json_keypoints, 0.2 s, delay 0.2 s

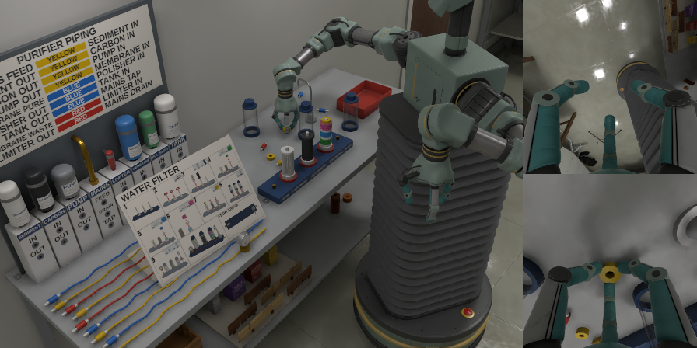R 406 -485 814, 0 0 -100, -69 72 0, 26, tips 0 -21 145, 19 11 146, -19 10 146. L 346 433 1122, 1 0 -100, 64 -77 1, 69, tips 0 43 147, 37 -21 147, -37 -21 147. Base. Camera 972 1310 2017, -19 -77 -60, -96 29 -6
{"right": {"points": [405.4, -484.9, 934.0, 421.8, -501.9, 814.0, 389.5, -468.4, 813.9], "thumb": [0.0, -20.9, 145.3], "index": [18.5, 10.8, 145.7], "middle": [-18.8, 10.3, 145.8]}, "left": {"points": [345.1, 433.0, 1241.8, 374.5, 398.6, 1122.0, 317.2, 467.0, 1121.6], "thumb": [0.0, 42.9, 146.5], "index": [36.8, -21.4, 146.8], "middle": [-36.7, -21.4, 146.8]}, "base": [0.0, 0.0, 0.000]}

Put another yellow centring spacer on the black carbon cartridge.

{"right": {"points": [409.1, -479.0, 984.1, 420.4, -490.6, 864.2, 398.4, -467.8, 864.0], "thumb": [0.0, -13.1, 141.8], "index": [6.9, 4.2, 140.2], "middle": [-6.6, 4.1, 140.2]}, "left": {"points": [344.9, 433.0, 1241.9, 374.6, 398.3, 1122.2, 316.8, 467.1, 1121.6], "thumb": [0.0, 42.7, 147.0], "index": [37.0, -21.6, 146.8], "middle": [-37.0, -21.6, 146.8]}, "base": [-0.2, -0.1, 0.000]}
